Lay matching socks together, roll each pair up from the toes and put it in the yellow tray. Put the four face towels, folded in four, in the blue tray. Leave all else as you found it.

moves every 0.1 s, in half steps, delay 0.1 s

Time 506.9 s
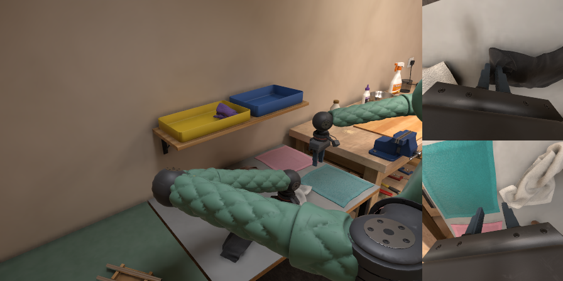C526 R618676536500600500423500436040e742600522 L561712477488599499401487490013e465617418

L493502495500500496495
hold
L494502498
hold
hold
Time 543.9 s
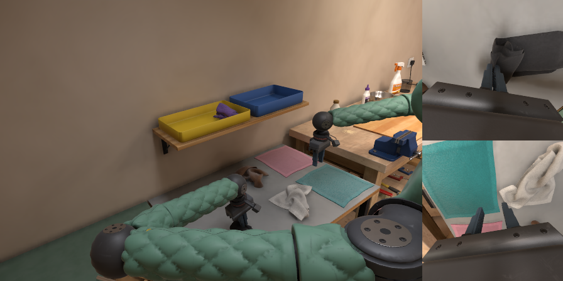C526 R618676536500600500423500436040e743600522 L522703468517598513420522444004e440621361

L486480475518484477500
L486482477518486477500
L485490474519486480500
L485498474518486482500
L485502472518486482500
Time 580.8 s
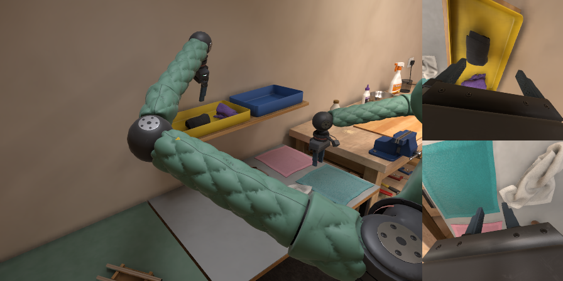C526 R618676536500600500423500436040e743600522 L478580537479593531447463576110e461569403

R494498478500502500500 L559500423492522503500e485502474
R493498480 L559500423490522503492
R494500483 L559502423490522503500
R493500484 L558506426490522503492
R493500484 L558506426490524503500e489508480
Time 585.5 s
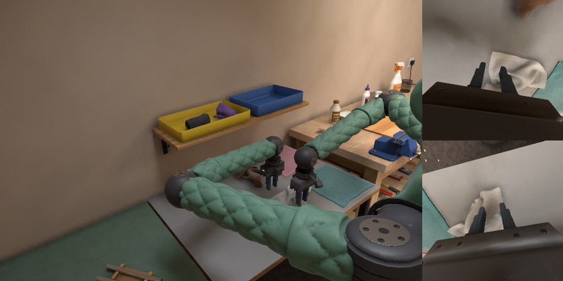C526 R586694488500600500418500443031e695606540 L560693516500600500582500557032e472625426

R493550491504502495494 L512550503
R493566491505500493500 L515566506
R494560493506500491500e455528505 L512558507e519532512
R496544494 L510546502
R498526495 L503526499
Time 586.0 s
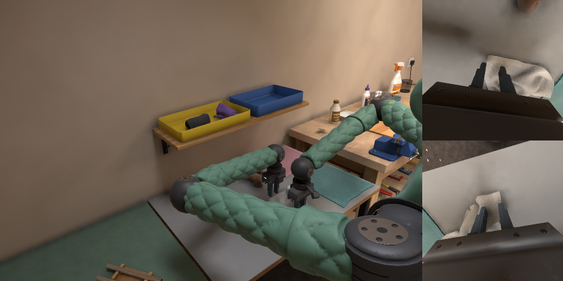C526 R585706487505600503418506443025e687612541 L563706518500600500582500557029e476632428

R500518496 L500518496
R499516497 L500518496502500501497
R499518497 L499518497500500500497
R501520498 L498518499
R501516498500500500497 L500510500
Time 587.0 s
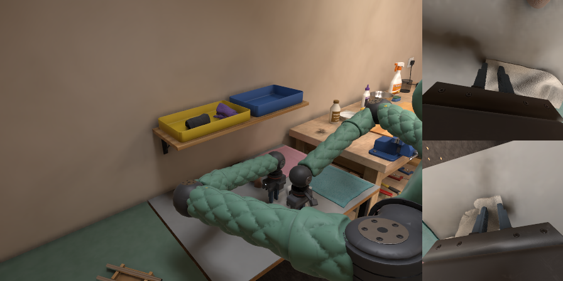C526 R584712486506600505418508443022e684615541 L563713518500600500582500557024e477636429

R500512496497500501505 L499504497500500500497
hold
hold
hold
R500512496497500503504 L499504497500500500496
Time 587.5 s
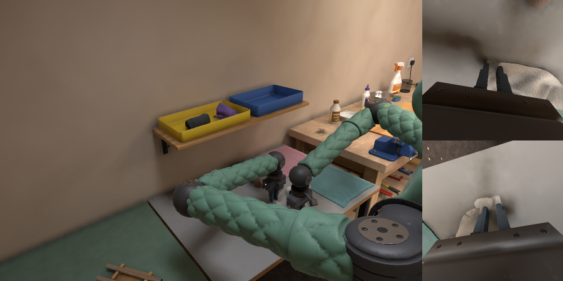C526 R585712486507600505418509443018e684615541 L563713518500600500582500557018e477636428

hold
hold
hold
R498512495497498501505 L499504497500500500495
hold
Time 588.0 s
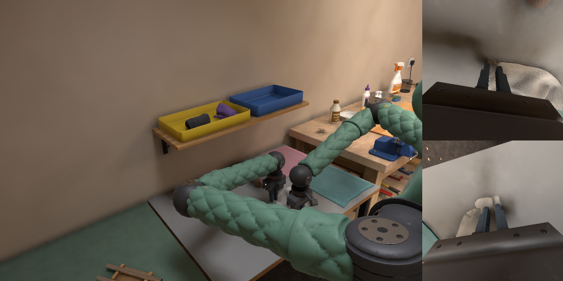C526 R585712486506600505418508444013e684615541 L563713518500600500582499557015e477636428

hold
hold
R498512495497500503504 L499504497502500501496
hold
hold
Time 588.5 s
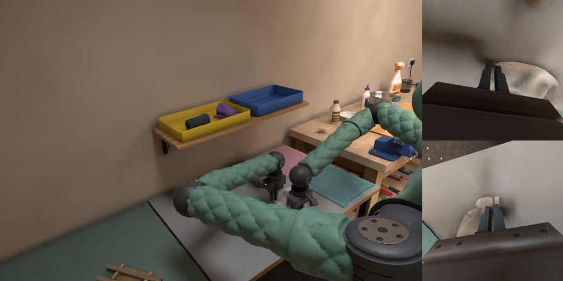C526 R584712486506600505418508443007e684615541 L563713518500600501582499557010e477636428

hold
R500514496497500501490 L499504497500500500495
hold
hold
hold
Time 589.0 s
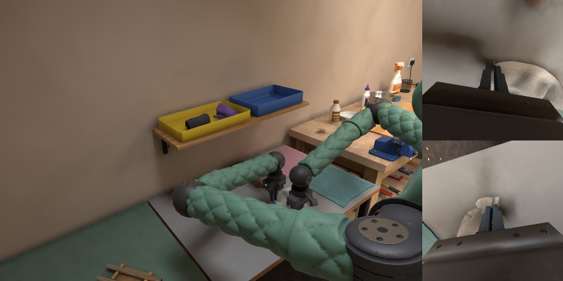C526 R584712486506600505418508444004e684615541 L563713518500600501582499557009e477636428

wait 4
R498496495 L498488495
R498480495e504486502 L496470494
R498468495 L496458494
R499458493 L496452494
R499454493 L499452493
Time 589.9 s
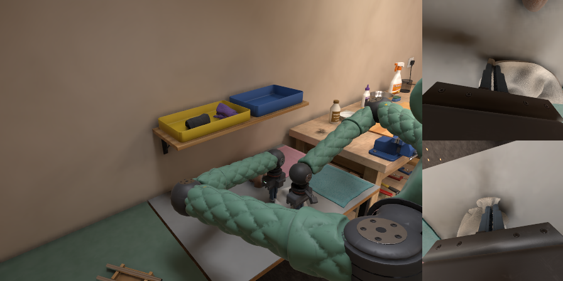C526 R584709486506600504418507443004e685613541 L562709518500600501582499557007e475633428

R498458495 L499458493
R499474497 L499474497
hold
hold
hold
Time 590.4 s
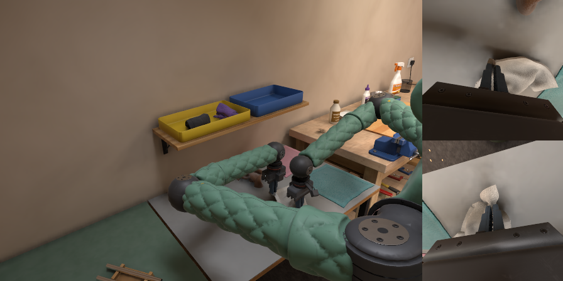C526 R584701486506600504418507443004e686609541 L562701517500600501582499557007e474629427

hold
hold
R500498496
R500498496 L502498496
hold
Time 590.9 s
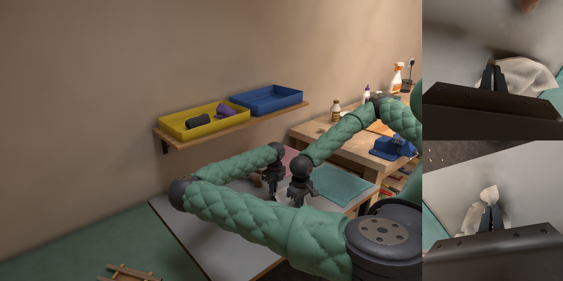C526 R584701486506600504418507443004e686609541 L562701517500600501582499557007e474629427

hold
hold
R500472494499492502500 L489470491500492500500e496486498
R499446491498484504500 L476444484500484500500
R497432490496480505500 L471432482500480500500
R497436490494480504500 L472438480500482500500
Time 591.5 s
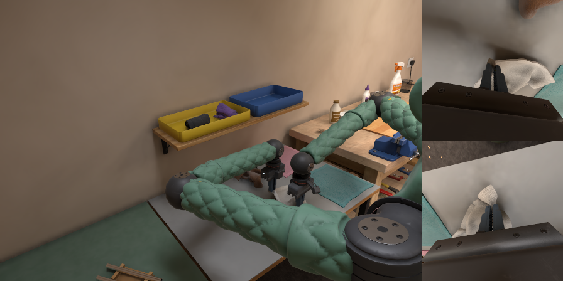C526 R584695485504600504421505439004e687606541 L560695516500600501579499562007e472626426

R497434492496480505500e520472498 L471434482500482500500
R499438493496480505500e517468496 L471436482500480500500
R498444495497476503500 L471442475500476500500
R497448497500472500500 L469450466498472499500
R499450497500468500500 L466450460498468499500
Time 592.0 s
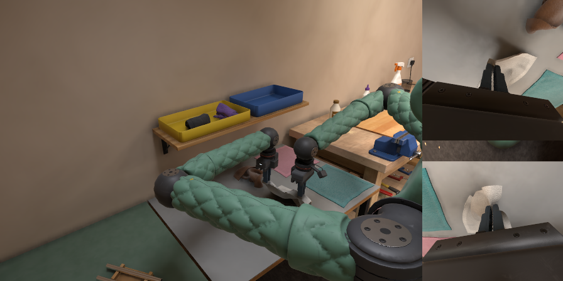C526 R583680484499600500434499425004e693597540 L552679511500600501566499575007e466618419

R499450497500468500500 L466450460500468500500e475480466
R499452497500470500500 L468450461500470500500e477478467
R498452499501468498500 L468450461500470500500e476480464
R498452499501468498500 L468452461500470500500e478482465
R498450499500468500500 L466450460500468500500
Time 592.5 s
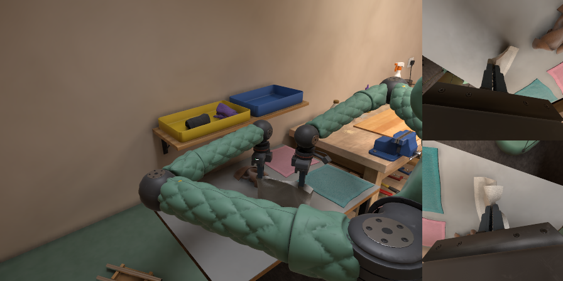C526 R583667484500600500458500409004e694591539 L544667501500600501542499591005e458612409

R499448497500468500500 L466450460498468499490
R501452498500468500500 L471454460498470499500
R497458501500468500500e497486497 L476458458500468500500
R494466504500468500500e494486498 L485466453500468500500
R492468503501468498500 L488470450500468500500
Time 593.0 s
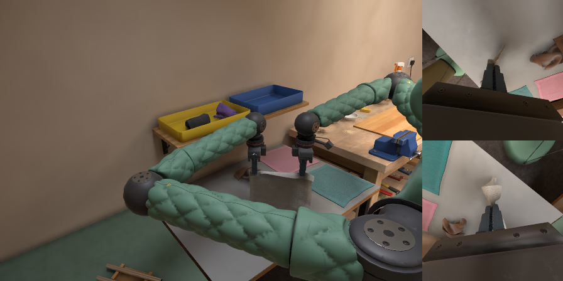C526 R583655485499600500486499401004e696586538 L536655491501600501514499599004e452606398

R492470503501470498500 L488470450500468500500
R492470503502470501500 L488470450499468502500
R494470504502468501500 L488470450499468502500
R494468504500468500500 L491470449500468500500e488482465
R494470504501468498500 L490470451498470499500
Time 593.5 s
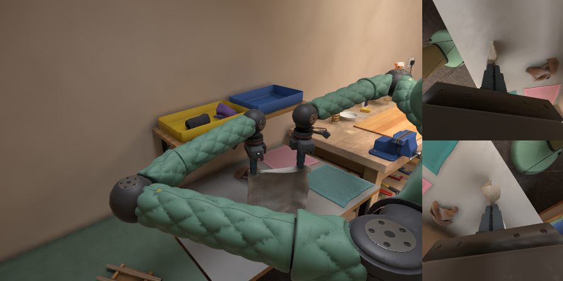C526 R580648486499600500514500401004e695582537 L533647479500600501485499599004e447603387

R494470504501468498500 L488470450497468501500
R496472505501470498500 L486472449499468502500
R495476502501474498500e491492501 L488478454499474502500
R494484500501478498500 L491484458499478502500
R494486498502480496500 L492486460497480503500
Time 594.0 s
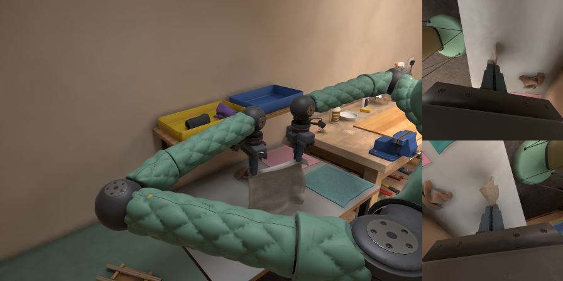C526 R578640487498600499540500408004e694580537 L532641467502600502460499592004e443598377

R496488500503482497500 L492488460497480503500
R496486500503482497500 L492488460497480503500
R496488500502482496500 L494488461498482506500
R499492502502488496500 L493490474498488506500
L493496486
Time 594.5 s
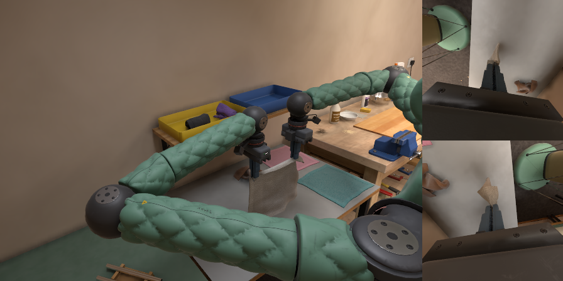C526 R574637486498600499556500417004e690579537 L532638458502600502444499583004e442597370

hold
hold
hold
hold
hold
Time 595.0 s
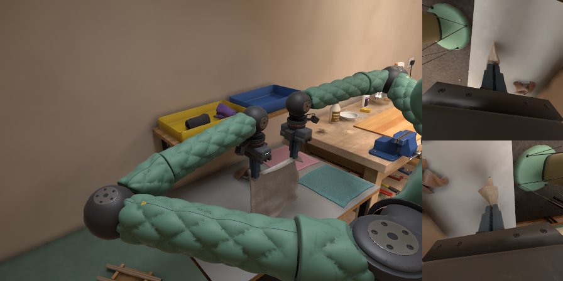C526 R574637486498600498558500418004e690579537 L532637457502600502443499582004e441597369

hold
hold
hold
hold
hold
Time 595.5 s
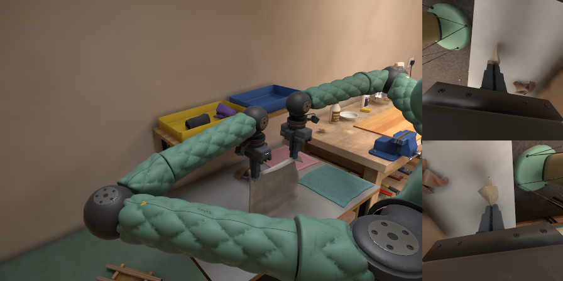C526 R574637486498600498558500418004e690579537 L532637457502600502443499582004e441597369

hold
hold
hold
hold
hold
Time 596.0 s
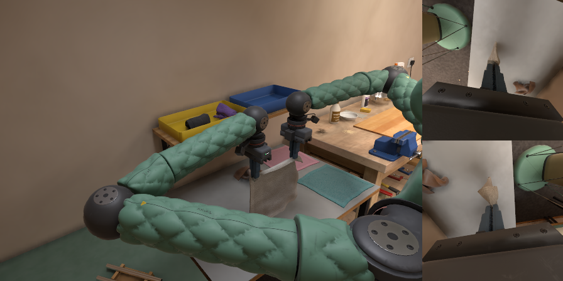C526 R574637486498600498558500418004e690579537 L532637457502600502443499582004e441597369

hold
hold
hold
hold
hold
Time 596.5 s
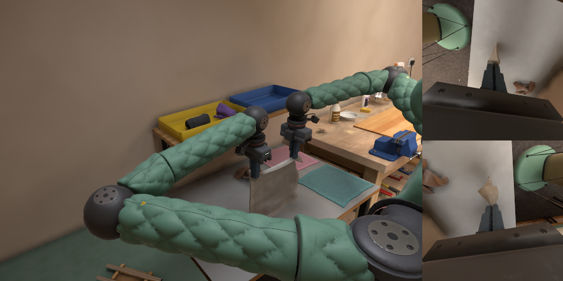C526 R574637486498600498558500418004e690579537 L532637457502600502443499582004e441597369

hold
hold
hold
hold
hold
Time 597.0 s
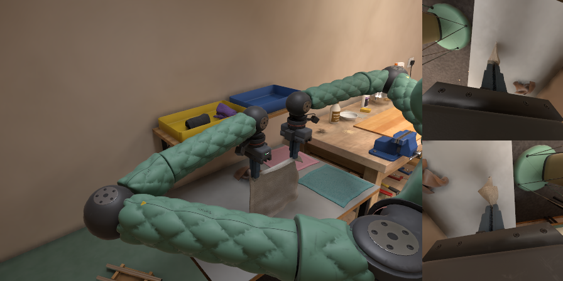C526 R574637486498600498558500418004e690579537 L532637457502600502443499582004e441597369

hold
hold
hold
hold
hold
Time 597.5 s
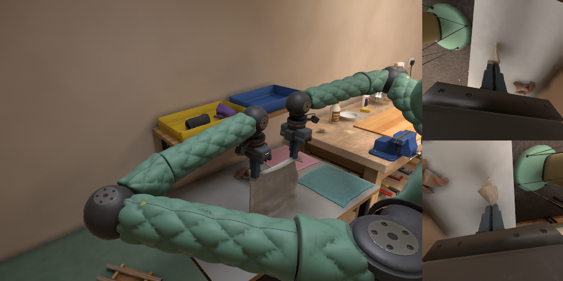C526 R574637486498600498558500418004e690579537 L532637457502600502443499582004e441597369

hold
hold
R506500500 L497500497
R503500499 L501500498
R499498497 L504498502
R497498497 L506498502
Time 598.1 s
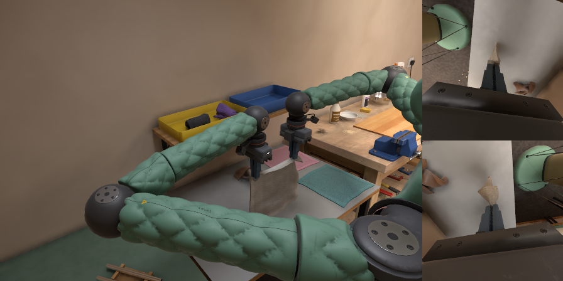C526 R573637486499600499558500418004e689579537 L532637457501600502443499582004e442596370

hold
hold
hold
hold
hold
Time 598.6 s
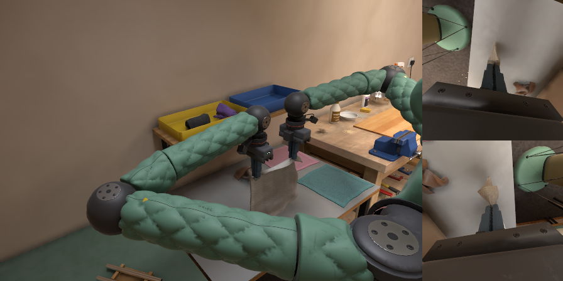C526 R573637485500600499557500418004e687579537 L533637458500600501443499582004e442596372

hold
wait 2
R505524493 L505514493
R507550488e491528507 L509532489
R510564485e491532507 L510540487
R510562487e495530507 L510538487
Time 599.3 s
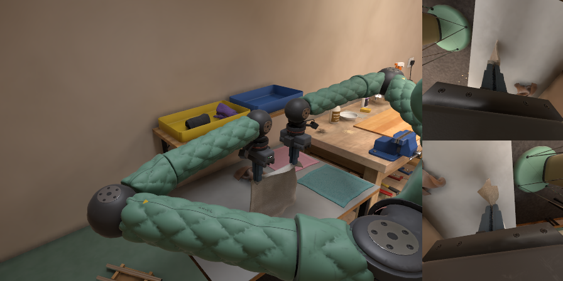C526 R573644484500600500558500418004e687581538 L534642456500600501443499582004e442598372

R510564485 L510538485e501520503
R510560485 L510538487e501518503
R506554491 L505538493
R500546500 L500540500
R498542504 L498540504
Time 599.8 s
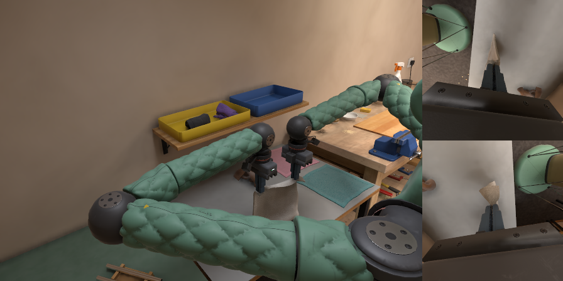C526 R575659481500600499557500418004e685588539 L536652454500600501443499582004e442602371

R498542506 L496542505
R493542512 L490542513
R488544519 L484544524
R487546523 L480544528
R484546524e483524504 L480544528
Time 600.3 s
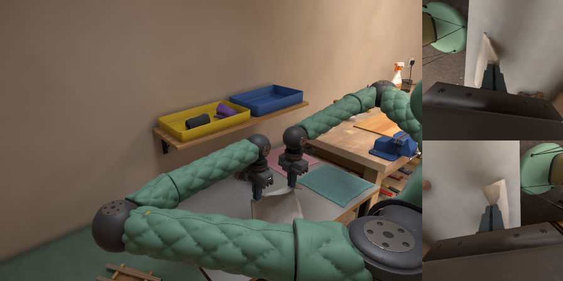C526 R572671485500600499557499418004e684595540 L533663458500600501443500582004e442609372

R481538525 L479540530
R482532527 L476536531
R482534529 L476536533
R479532530 L475534535
R479530530 L475534535
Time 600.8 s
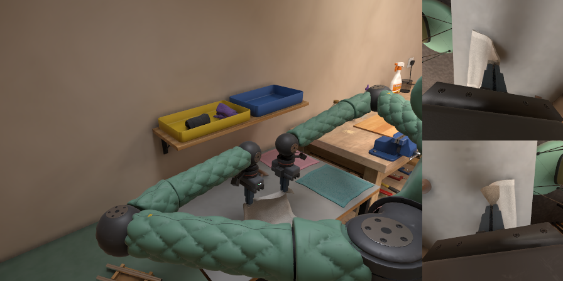C526 R567680492500600499557499418004e681600541 L527674467500600501443500582004e442614373

R481530531 L475534535
R480532533 L474534537
R477532536 L473536539
R474532537e478516502 L470538542
R475532535 L470538542e510516528
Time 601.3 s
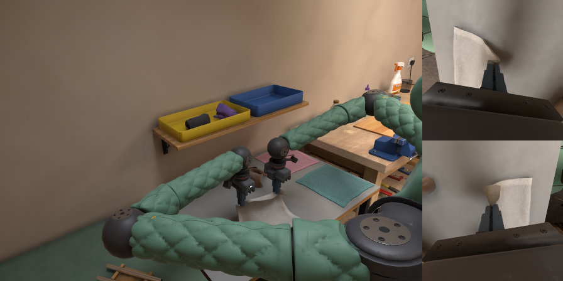C526 R561689501500600499557499418004e678605541 L520683477500600501442500582004e444619376

R477532536 L472538543
R477530536 L472536543
R477530536 L469538544
R474528537 L466538547
R473526541 L465538548
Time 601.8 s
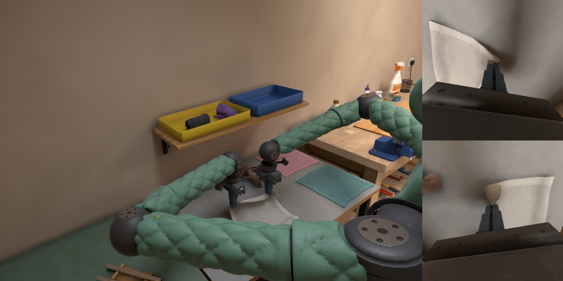C526 R554697511500600499557499418004e673608541 L512694489500600501442500582004e445623381

R476524538 L469534544
R487514523 L481522527
R495504507
hold
hold
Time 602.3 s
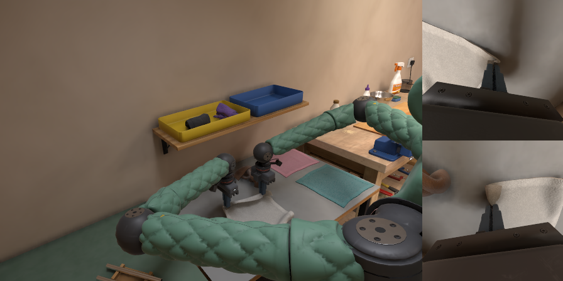C526 R550701517500600499557500418004e669612541 L507700496500600501442499582004e447626385

hold
hold
R489500511e478502500 L489502506e506500513
R477500519e470504499 L479504509
R469500522e464504498 L474504511
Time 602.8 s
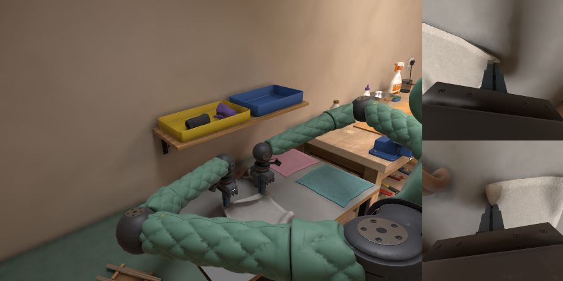C526 R548701519500600499557500418004e668611541 L505700497500600501443499582004e447626385

R469502522 L475506509
R469500522 L475506509
R469500522 L477504510
R469500522 L477504510
R469500522 L477502510
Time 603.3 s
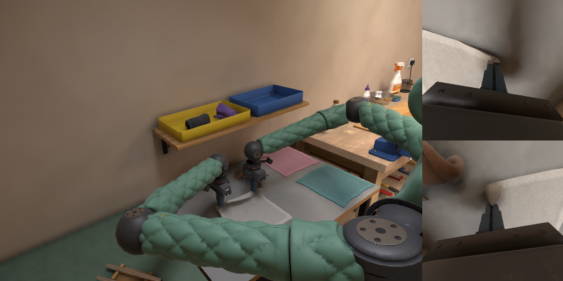C526 R540702525500600499557499418004e661612541 L499702500500600501443499582004e447626385

R471500523 L475504509
R472500521 L477504508
R482500512 L487500506
hold
hold
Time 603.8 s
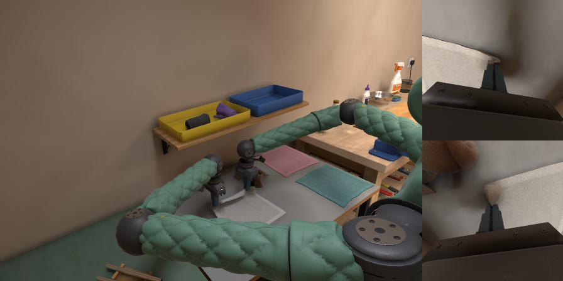C526 R533703529500600499557500418004e655613540 L493703502500600501443499582004e448627385

hold
R506484496 L505484493
R510470491e500488500 L506470490
R512460487 L508460486
R512460486 L510460485
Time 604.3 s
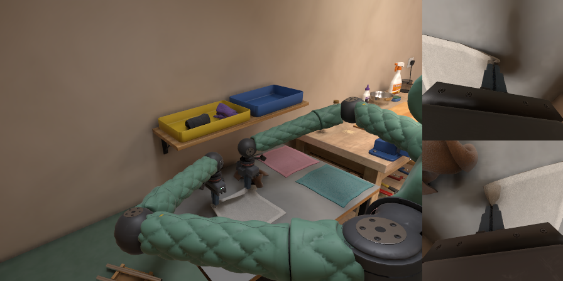C526 R534699528500600500557500418004e656611540 L494699501500600501443499582004e447625385

R514464482 L515466478498500499500
R516466476 L517468474
R519468473 L518468471
R522470472 L519470469
R524478469e504492502 L525480465e496492494
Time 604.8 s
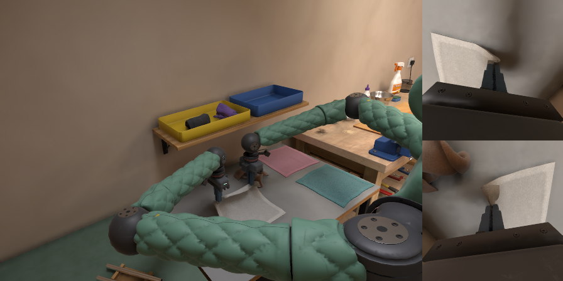C526 R537691523500600500557500418004e660607541 L498691495500600501443499582004e445622381

R526490463 L527490461
R529496460 L527496459
R529498460 L527498459
R530508458 L531510456
R533520457 L532520453
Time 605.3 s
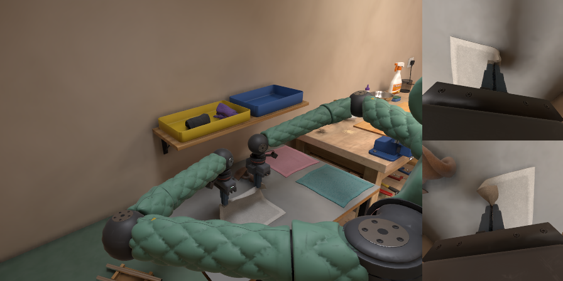C526 R544689513500600500557500418004e664605541 L505689486500600501443499582004e443620376

R534528453e504518502 L533528451
R534528453e504518500 L533528451
R533530455e500518500 L532530453
R534536453 L532536453e501522492
R531536454 L533540451e501518492
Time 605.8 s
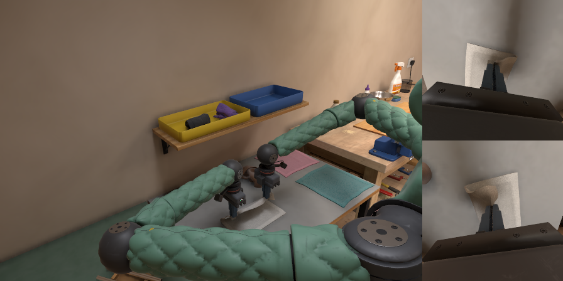C526 R552697502500600500557500418004e667608541 L513697474500600501443499582004e442624370

R530534458 L531534456e501516492
R519534475 L519534473e504526500
R504530495 L505530493e504520506
R497528507 L496528505e506520511
R496526509 L495524507e505520509
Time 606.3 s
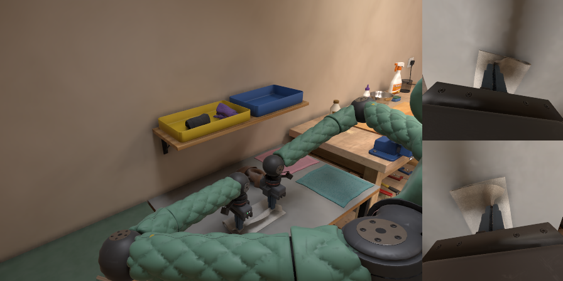C526 R556706495500600500557500418004e667612541 L517706467501600501443500582004e442628368

R498516506 L498516504e503512508
hold
hold
L502498496
R503498497 L502498496
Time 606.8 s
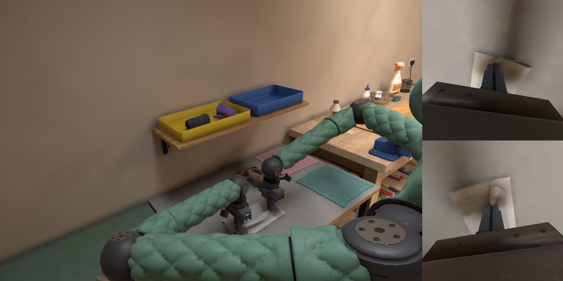C526 R555709496500600500557500418004e667614541 L516709468501600501443500582004e443630368

R509500489 L507500488
R516502481 L513502479
R513506484 L511506483
R507510492500500500510 L506510491499500502510
R506508496500500500506 L503510493499500502506
